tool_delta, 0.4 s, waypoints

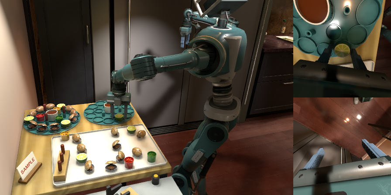R 288 413 1800, 0 100 0, -41 0 -91, 110. L -111 637 1133, 0 100 -1, 100 -1 -8, 54. Base. Camera 671, 2 42 91, 100 -4 0

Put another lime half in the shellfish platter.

R500500500 L471522455500500494504
